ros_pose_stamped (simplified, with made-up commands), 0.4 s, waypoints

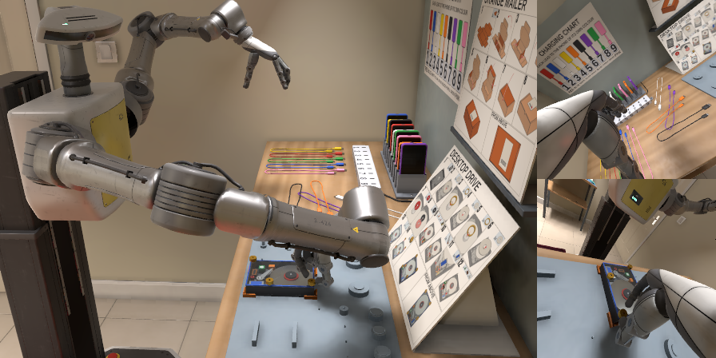R 604 -213 52, -2 5 -100, -73 68 5, 9, tips 17 32 122, 18 69 124, 7 47 74, -11 45 65. L 452 419 335, 0 0 -100, -100 0 0, 104, tips 9 10 133, 25 -112 135, 6 -113 135, -11 -113 131. Base. Camera 605 -1133 662, -9 92 -38, 100 9 -2
right_pose: {position: {x: 0.6038, y: -0.2131, z: 0.0518}, orientation: {x: 0.399, y: -0.917, z: -0.026, w: 0.002}}
right_gripper: {position: 0.0095}
right_thumb: {thumb_x: 0.0166, thumb_y: 0.0322, thumb_z: 0.1224}
right_index: {index_x: 0.0180, index_y: 0.0692, index_z: 0.1237}
right_middle: {middle_x: 0.0069, middle_y: 0.0466, middle_z: 0.0744}
right_ring: {ring_x: -0.0106, ring_y: 0.0446, ring_z: 0.0654}
left_pose: {position: {x: 0.4517, y: 0.4192, z: 0.3351}, orientation: {x: -0.707, y: 0.707, z: -0.002, w: 0.001}}
left_gripper: {position: 0.1037}
left_thumb: {thumb_x: 0.0088, thumb_y: 0.0099, thumb_z: 0.1331}
left_index: {index_x: 0.0249, index_y: -0.1125, index_z: 0.1348}
left_middle: {middle_x: 0.0065, middle_y: -0.1126, middle_z: 0.1353}
left_ring: {ring_x: -0.0114, ring_y: -0.1133, ring_z: 0.1313}
base: {forward: 0.0000, left: 0.0000, turn_left: 0.000}

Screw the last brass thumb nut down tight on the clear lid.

right_pose: {position: {x: 0.6018, y: -0.2133, z: 0.0518}, orientation: {x: 0.791, y: -0.612, z: -0.012, w: 0.017}}
right_gripper: {position: 0.0114}
right_thumb: {thumb_x: 0.0163, thumb_y: 0.0306, thumb_z: 0.1219}
right_index: {index_x: 0.0178, index_y: 0.0697, index_z: 0.1237}
right_middle: {middle_x: 0.0069, middle_y: 0.0472, middle_z: 0.0793}
right_ring: {ring_x: -0.0106, ring_y: 0.0434, ring_z: 0.0705}
left_pose: {position: {x: 0.4512, y: 0.4186, z: 0.3356}, orientation: {x: -0.707, y: 0.707, z: -0.001, w: 0.000}}
base: {forward: -0.0001, left: 0.0000, turn_left: 0.000}
